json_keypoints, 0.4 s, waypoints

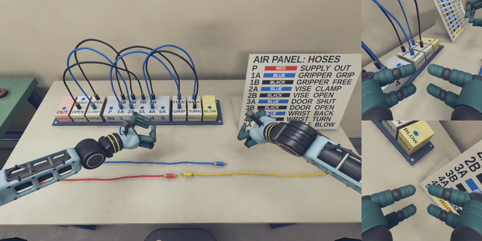R 483 -243 106, 65 15 -74, 63 -65 43, 17, tips 19 -16 109, 19 17 109, -19 17 109, -19 -16 109. L 482 97 112, 62 -73 -28, -78 -61 -16, 16, tips 19 16 109, 19 -16 109, -19 -17 109, -19 16 109. Base. Head 0 54. Camera 126 0 642, 58 0 -81, 0 -100 0
{"right": {"points": [404.3, -260.7, 194.8, 471.0, -231.3, 97.8, 494.0, -254.9, 113.3], "thumb": [18.6, -16.1, 108.8], "index": [18.6, 16.6, 109.2], "middle": [-18.6, 16.6, 109.0], "ring": [-18.6, -16.4, 109.1]}, "left": {"points": [406.8, 184.4, 145.1, 467.7, 86.0, 108.8, 495.8, 107.8, 114.6], "thumb": [18.6, 15.8, 109.1], "index": [18.6, -16.5, 109.2], "middle": [-18.6, -16.6, 109.0], "ring": [-18.6, 16.1, 109.0]}, "base": [0.0, 0.0, 0.000], "head": [0.001, 0.949]}

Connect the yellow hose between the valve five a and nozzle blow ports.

{"right": {"points": [381.0, -403.5, 201.9, 408.1, -386.3, 84.9, 440.1, -399.0, 96.0], "index": [18.6, 15.8, 109.2], "middle": [-18.6, 16.1, 109.1], "ring": [-18.6, -15.9, 109.0]}, "left": {"points": [376.5, 119.3, 173.0, 405.0, 29.6, 96.4, 437.5, 43.6, 100.3], "thumb": [18.6, 16.1, 109.7], "index": [18.6, -16.5, 109.1], "middle": [-18.6, -16.0, 109.1], "ring": [-18.6, 16.2, 108.9]}, "base": [-0.1, -0.1, 0.000]}
